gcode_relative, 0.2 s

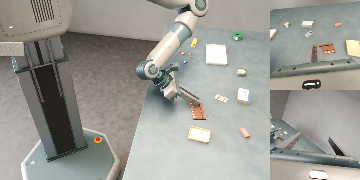R 604 -72 563, 33 94 -7, 88 -28 39, 128. L 372 533 22, 33 72 -61, 91 -41 0, 14. Camera 1009 -31 806, -68 31 -67, 42 91 -1

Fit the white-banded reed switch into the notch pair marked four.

T2 G91 G1 X-0.4 Y0.2 Z-0.2 A0.0 B0.0 C0.0 S9.9
